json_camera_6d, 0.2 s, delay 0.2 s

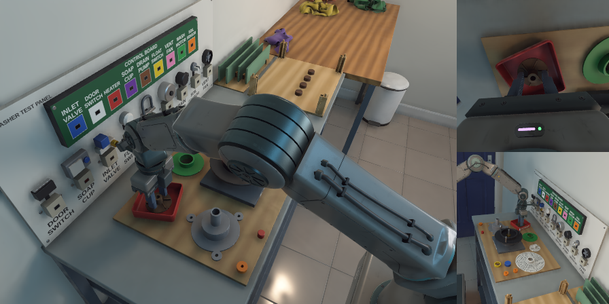R -187 121 806, -4 72 69, 44 -61 66, 37. Base. Camera 1527, 4 -72 -69
{"arm": {"position": [-0.187, 0.121, 0.806], "rotation": [-0.899, -0.330, 0.289, 0.436, -0.608, 0.663], "gripper": 0.037}, "base": [0.000, 0.000, 0.000]}

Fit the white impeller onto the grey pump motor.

{"arm": {"position": [-0.187, 0.116, 0.802], "rotation": [-0.899, -0.330, 0.288, 0.436, -0.609, 0.662], "gripper": 0.037}, "base": [0.000, 0.000, 0.000]}
